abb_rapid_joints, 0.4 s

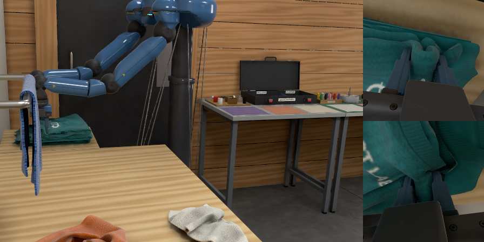R joints -20 48 43 0 -92 -68, 654 -9 866, -1 0 -100, 100 -5 -1, 27. L joints -3 41 57 0 -97 91, 663 183 867, 0 0 -100, 100 -4 0, 38. Torso joints 671. Base. Camera 844 2135 1384, -40 -88 -23, -91 41 4
T_ROB_R: MoveAbsJ [-19.8,48.1,42.8,0.0,-91.5,-67.6], vmax, fine, tool0;
T_ROB_R: g_MoveTo 27.5;
T_ROB_L: MoveAbsJ [-3.2,40.6,57.0,0.1,-97.4,91.0], vmax, fine, tool0;
T_ROB_L: g_MoveTo 38.0;
Set_torso [671.4];
Set_base [0.0,0.0,0.0];

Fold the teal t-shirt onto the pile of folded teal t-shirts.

T_ROB_R: MoveAbsJ [-19.5,50.3,38.1,-0.3,-88.3,-67.5], vmax, fine, tool0;
T_ROB_R: g_MoveTo 54.3;
T_ROB_L: MoveAbsJ [-3.2,42.7,52.5,0.1,-95.1,90.5], vmax, fine, tool0;
T_ROB_L: g_MoveTo 53.8;
Set_base [-0.1,0.0,0.0];
